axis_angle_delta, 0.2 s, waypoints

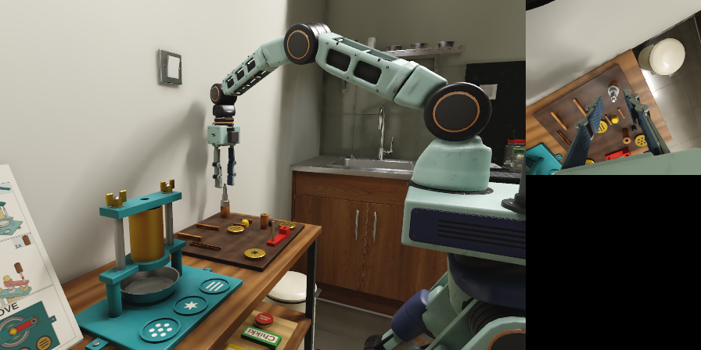R 667 -148 141, 0 0 -100, -20 -98 0, 44. Base. Camera 78 727 339, 45 -88 -17, -89 -46 1

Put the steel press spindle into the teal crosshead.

position: 0.0 0.0 -3.3; rotation: 0.34 -0.20 -0.92 0.3
base: 0.0 0.0 0.0
